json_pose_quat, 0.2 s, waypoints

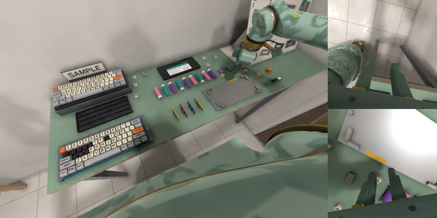R 432 -493 57, 0 0 -100, -67 74 0, 23. L 340 452 121, 0 0 -100, 100 1 0, 30. Base. Head -24 60. Camera 178 -27 440, 46 -20 -87, -40 -92 0
{"right": {"position": [0.432, -0.493, 0.057], "rotation": [0.001, 0.360, -0.933, -0.001], "gripper": 0.023}, "left": {"position": [0.340, 0.452, 0.121], "rotation": [0.001, 0.702, 0.712, 0.000], "gripper": 0.030}, "base": [0.000, 0.000, 0.000], "head": [-0.414, 1.050]}

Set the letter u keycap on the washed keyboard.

{"right": {"position": [0.439, -0.550, 0.057], "rotation": [0.001, 0.119, -0.993, -0.001]}, "left": {"position": [0.340, 0.451, 0.121], "rotation": [0.000, 0.704, 0.710, -0.001]}, "head": [-0.413, 1.048]}
